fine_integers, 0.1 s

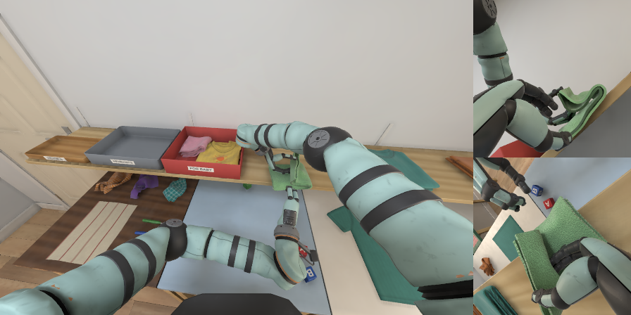R 512 -208 391, -11 -99 -2, -13 3 -99, 37, tips 13 14 105, 18 64 105, 3 64 105. L 394 -174 349, 86 -19 -48, -47 10 -88, 36, tips 13 -15 104, 18 -64 105, 4 -64 105. Base. Head 0 40. Camera 83 -1 793, 76 0 -65, 0 -100 0
51224,-20846,39129,205,-21279,20803,3708,1254,1433,10464,1778,6395,10486,312,6408,10510,39361,-17444,34937,-14186,17614,-10465,3593,1297,-1537,10406,1750,-6410,10500,351,-6369,10493,0,0,0,3,6998

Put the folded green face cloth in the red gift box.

51211,-20808,39147,206,-21277,20805,3571,1254,1533,10464,1772,6417,10511,331,6414,10470,39368,-17428,34937,-14185,17615,-10462,3587,1291,-1549,10406,1809,-6473,10540,352,-6334,10526,16,6,1,17,6985
